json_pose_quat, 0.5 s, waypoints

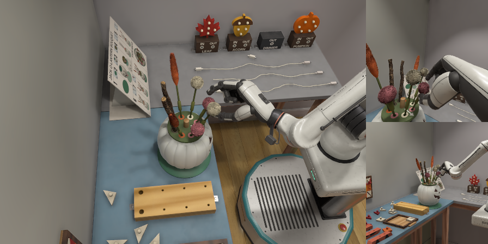R 579 -67 312, 76 -34 -56, 16 -73 66, 33, tips 21 29 176, 21 103 178, 9 63 99, -14 58 86, -31 57 80. Base. Camera 763 539 1057, -8 -58 -81, -100 9 3
{"arm": {"position": [0.579, -0.067, 0.312], "rotation": [0.292, 0.855, 0.220, 0.368], "gripper": 0.033, "thumb": [0.021, 0.029, 0.176], "index": [0.021, 0.103, 0.178], "middle": [0.009, 0.063, 0.099], "ring": [-0.014, 0.058, 0.086], "little": [-0.031, 0.057, 0.080]}, "base": [0.000, 0.000, 0.000]}

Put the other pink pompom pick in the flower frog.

{"arm": {"position": [0.531, -0.046, 0.385], "gripper": 0.031, "middle": [0.009, 0.061, 0.106], "ring": [-0.014, 0.056, 0.092], "little": [-0.031, 0.056, 0.084]}}
